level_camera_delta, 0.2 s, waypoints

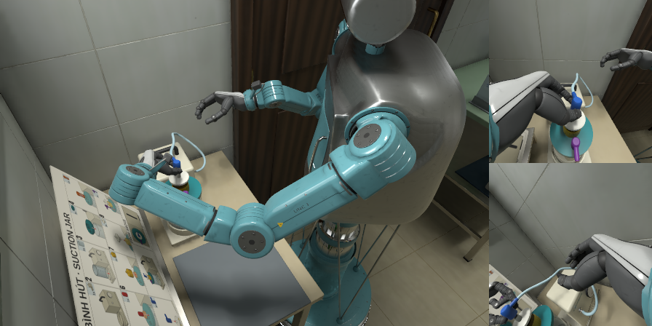R -117 634 839, -69 31 -65, -69 0 73, 30, tips 15 24 124, 21 70 125, 4 70 126. L -184 667 654, 56 70 44, 61 0 -79, 6, tips 16 -32 124, 16 -62 125, 7 -45 62. Base. Camera 1687, 1 70 71, 100 -1 0

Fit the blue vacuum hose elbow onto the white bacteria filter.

R493495447517485499501t500500500i500500500m500500500 L501512499508503497494t500489497i502511496m500501501 B500500500
